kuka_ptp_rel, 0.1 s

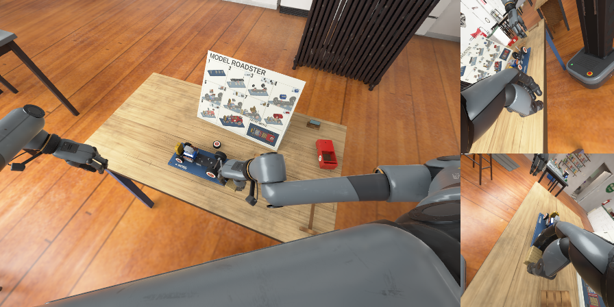R joints 23 62 -75 126 12 -41 44, 388 -80 98, -1 0 -100, 70 72 0, 36, tips 17 19 123, 26 71 125, 6 72 125, -13 42 56. L joints 43 55 -49 54 111 -82 -105, 548 387 104, -1 1 -100, 17 98 0, 11, tips 17 -41 123, 25 -68 125, 6 -68 125, -14 -43 56. Torso joints 795. Base. Head -13 58. Camera 118 -15 736, 52 -12 -85, -22 -98 0

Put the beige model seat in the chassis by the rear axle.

R: PTP_REL {A1 -0.71, A2 -3.34, A3 1.10, A4 -1.35, A5 -1.93, A6 -3.74, A7 3.27}
R: GRIP(21.1)
L: GRIP(10.5)
